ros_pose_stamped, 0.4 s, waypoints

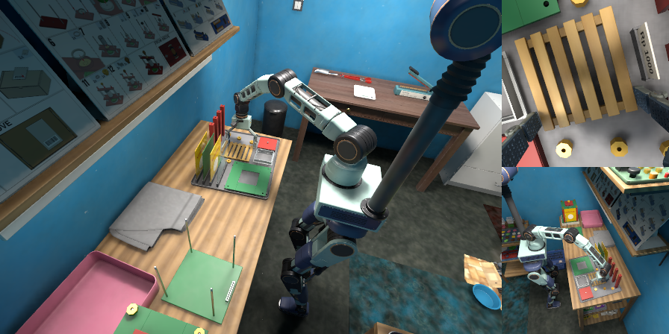R 526 -333 13, -8 14 -99, 100 6 -7, 138. Base. Camera 209 768 928, 16 -71 -68, -96 -28 7
pose: {position: {x: 0.5255, y: -0.3333, z: 0.0132}, orientation: {x: -0.687, y: -0.722, z: -0.024, w: 0.079}}
gripper: {position: 0.1380}
base: {forward: 0.0000, left: 0.0000, turn_left: 0.000}

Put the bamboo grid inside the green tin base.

pose: {position: {x: 0.5218, y: -0.3339, z: 0.0097}, orientation: {x: -0.686, y: -0.724, z: -0.040, w: 0.061}}
base: {forward: -0.0001, left: -0.0001, turn_left: 0.000}
